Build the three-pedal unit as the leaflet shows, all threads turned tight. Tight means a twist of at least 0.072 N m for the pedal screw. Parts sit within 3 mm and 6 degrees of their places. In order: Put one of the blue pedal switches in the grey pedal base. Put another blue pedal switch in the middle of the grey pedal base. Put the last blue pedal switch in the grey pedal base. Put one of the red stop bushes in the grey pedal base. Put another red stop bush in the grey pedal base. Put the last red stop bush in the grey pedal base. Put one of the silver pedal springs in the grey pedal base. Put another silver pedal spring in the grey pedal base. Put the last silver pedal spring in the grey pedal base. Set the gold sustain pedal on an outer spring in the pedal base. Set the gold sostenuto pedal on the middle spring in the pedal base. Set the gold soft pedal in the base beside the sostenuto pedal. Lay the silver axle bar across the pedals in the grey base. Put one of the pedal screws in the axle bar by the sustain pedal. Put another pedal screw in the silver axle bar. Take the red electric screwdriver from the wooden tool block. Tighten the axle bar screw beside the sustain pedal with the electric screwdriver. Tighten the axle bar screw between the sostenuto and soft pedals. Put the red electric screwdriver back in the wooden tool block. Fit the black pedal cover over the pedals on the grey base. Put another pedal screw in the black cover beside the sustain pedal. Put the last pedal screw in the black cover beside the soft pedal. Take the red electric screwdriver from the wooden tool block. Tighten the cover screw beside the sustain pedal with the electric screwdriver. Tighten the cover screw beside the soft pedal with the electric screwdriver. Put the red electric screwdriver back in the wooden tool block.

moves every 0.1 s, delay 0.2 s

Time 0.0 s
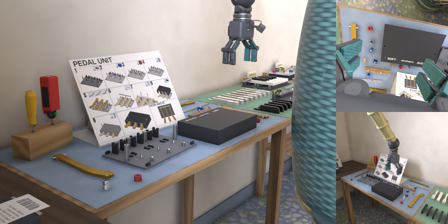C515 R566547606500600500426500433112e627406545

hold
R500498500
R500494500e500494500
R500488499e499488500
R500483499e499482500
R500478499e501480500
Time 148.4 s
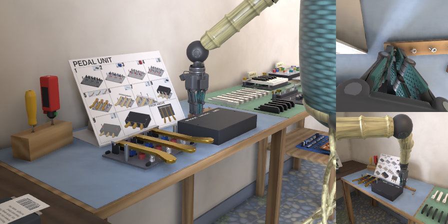C515 R529598634500600500588500548008e619463611

R499485498e507493500
R496473492500501500500e508488500
R492468483500502499500
R483474470500504499500
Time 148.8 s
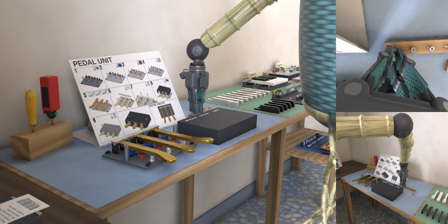C515 R529595634500600500588500548008e620461611

R477487457500505499500e483488497
R473493451500506500500
R473494452500506500500
R474493452500506500500e472491494
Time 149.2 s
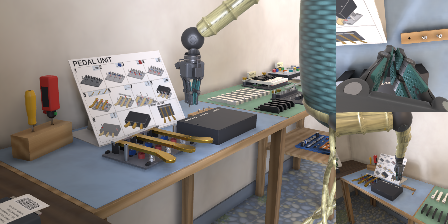C515 R523585621500600501590499544008e617454610

R474492451500506500500e472492493
R474493451499506500500e470492492
R474493452499506500500e466492490
R474494452500505500500e466493489
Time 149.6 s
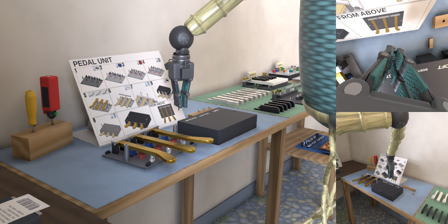C515 R511582601500600501594499535008e605450607

R474494451500505500500e465496488
R474493452500506500500e466494487
R474493452500506500500e464495485
R474493453500506500500e465496484
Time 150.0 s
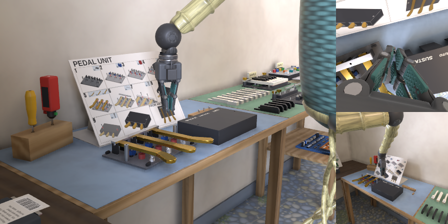C515 R500579580500600501596499527008e590447603

R476495455500506500500e466497483
R481501464500504500500e472501486
R487507475500503500500
R493512487
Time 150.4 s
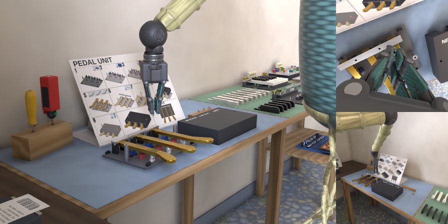C515 R488577559501600502598499518008e574444595

R498513495
R500508500
hold
hold
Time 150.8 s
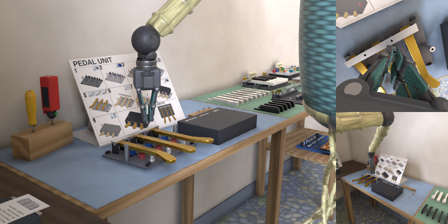C515 R485581552501600502599499515008e567447592

hold
R498502501498500501500
R496503503497500503500
R496504504497500504500
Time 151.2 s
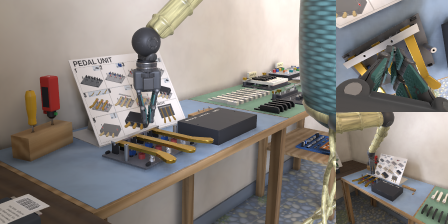C515 R484582552501600501599499515008e567447592

R497505504497500504500
R498505502
R499504501
R499502500
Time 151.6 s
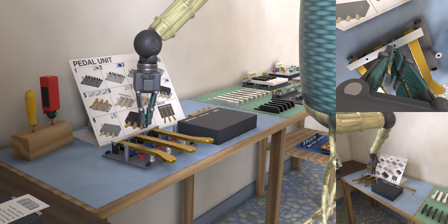C515 R483584554496600497599505515008e570450594

hold
hold
hold
hold
hold
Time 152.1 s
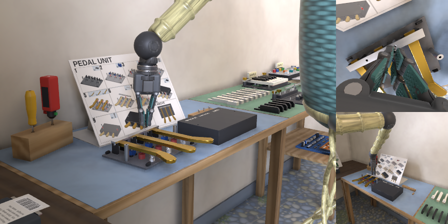C515 R483585554495600497599505515008e570451594

R500500501
R500501501
R500502501
R500502500
R500502499e502505502
R500502499e502505502
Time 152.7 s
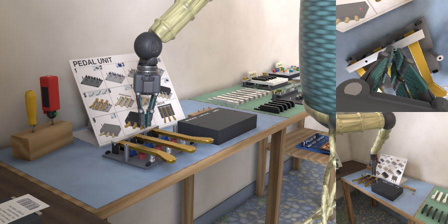C515 R483585555495600497599505515008e570451594

R500502500e501502501
R500502500e500501500
R500503499e500501500
R500503499
